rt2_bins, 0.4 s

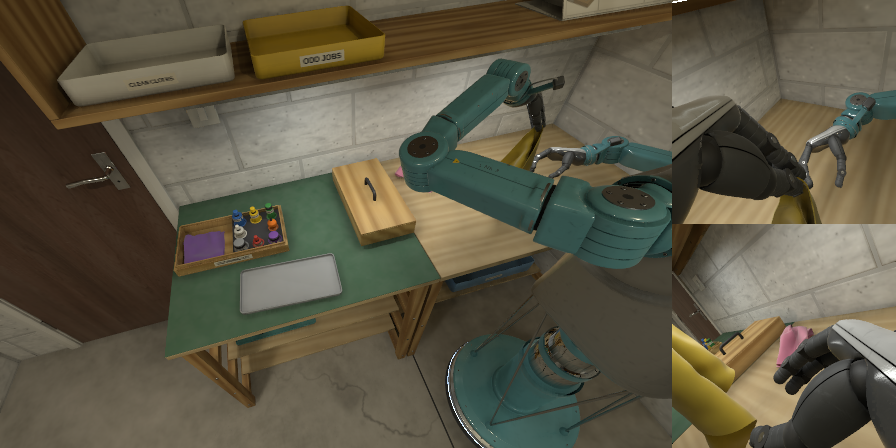R 464 -159 943, -37 88 -30, 92 38 0, 44, tips 15 17 124, 21 76 125, 4 77 126. L 436 -11 1157, -33 -43 -84, -75 66 -5, 0, tips 13 -43 125, 22 -50 126, 3 -51 126. Base. Camera -122 677 1609, 65 -14 -75, -27 -96 -6

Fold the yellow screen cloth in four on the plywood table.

0 129 132 129 132 129 143 136 128 128 128 128 128 128 128 128 128 117 123 131 145 118 77 255 128 128 128 128 128 128 128 128 128 128 128 128
